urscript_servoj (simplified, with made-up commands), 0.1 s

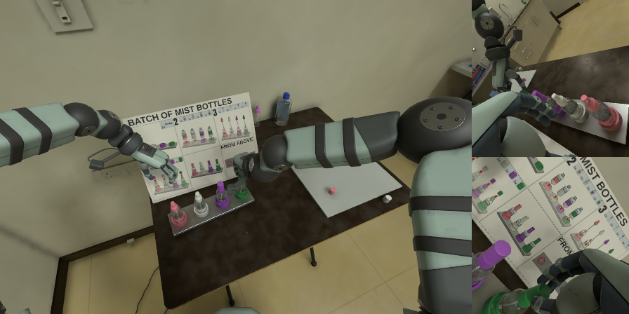R joints 117 15 54 107 40 22 -25, 531 -16 130, 9 0 -100, 92 39 9, 13, tips 13 26 104, 21 51 105, 5 52 105, -8 37 46. L joints 124 41 36 87 27 -56 -121, 493 218 165, -5 -2 -100, 12 99 -2, 49, tips 12 -8 104, 20 -70 105, 5 -70 105, -8 -34 55. Torso joints 665. Base. Head 0 48. Camera 134 1 660, 67 0 -75, 0 -100 0
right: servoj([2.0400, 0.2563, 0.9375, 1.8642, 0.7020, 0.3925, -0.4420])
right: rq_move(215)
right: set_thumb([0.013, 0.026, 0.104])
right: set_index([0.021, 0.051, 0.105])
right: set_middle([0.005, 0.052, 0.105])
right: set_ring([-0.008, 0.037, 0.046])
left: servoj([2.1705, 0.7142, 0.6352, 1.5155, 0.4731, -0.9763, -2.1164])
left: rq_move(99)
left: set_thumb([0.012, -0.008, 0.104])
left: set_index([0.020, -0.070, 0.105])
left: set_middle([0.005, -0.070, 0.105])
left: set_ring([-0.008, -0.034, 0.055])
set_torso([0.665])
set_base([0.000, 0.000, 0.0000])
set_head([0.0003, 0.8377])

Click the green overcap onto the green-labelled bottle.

right: servoj([2.0345, 0.2548, 0.9340, 1.8638, 0.6979, 0.3978, -0.4429])
right: rq_move(254)
right: set_thumb([0.015, 0.040, 0.100])
right: set_index([0.019, 0.043, 0.103])
right: set_middle([0.005, 0.046, 0.102])
right: set_ring([-0.008, 0.036, 0.047])
left: servoj([2.1697, 0.7137, 0.6353, 1.5144, 0.4728, -0.9769, -2.1165])
left: rq_move(98)
set_base([0.000, 0.000, 0.0004])
